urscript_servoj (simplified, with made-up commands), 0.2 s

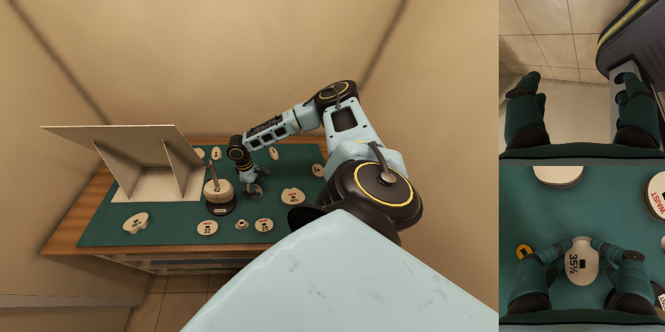R joints 91 65 -124 107 88 -77 -68, 339 -338 886, -32 -12 -94, -33 94 0, 23, tips 19 -20 129, 19 19 129, -19 34 131, -19 -34 131. L joints -7 20 -83 23 -84 21 -61, -79 289 505, -42 -12 -90, 62 -76 -19, 112, tips 19 66 131, 19 -66 131, -19 -66 131, -19 66 131. Torso joints 783. Base. Head -46 50. Camera 105 -55 1479, 44 -46 -77, -72 -70 0
right: servoj([1.5827, 1.1271, -2.1618, 1.8655, 1.5387, -1.3367, -1.1787])
right: rq_move(203)
right: set_thumb([0.019, -0.020, 0.129])
right: set_index([0.019, 0.019, 0.129])
right: set_middle([-0.019, 0.034, 0.131])
right: set_ring([-0.019, -0.034, 0.131])
left: servoj([-0.1268, 0.3472, -1.4405, 0.3986, -1.4726, 0.3654, -1.0597])
left: rq_move(0)
left: set_thumb([0.019, 0.066, 0.131])
left: set_index([0.019, -0.066, 0.131])
left: set_middle([-0.019, -0.066, 0.131])
left: set_ring([-0.019, 0.066, 0.131])
set_torso([0.783])
set_base([0.000, 0.000, 0.0000])
set_head([-0.7974, 0.8800])

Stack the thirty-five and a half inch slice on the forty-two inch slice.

right: servoj([1.5784, 1.1240, -2.1568, 1.8481, 1.5548, -1.3333, -1.1633])
right: set_middle([-0.019, 0.024, 0.130])
right: set_ring([-0.019, -0.025, 0.130])
left: servoj([-0.1267, 0.3477, -1.4412, 0.3996, -1.4733, 0.3653, -1.0582])
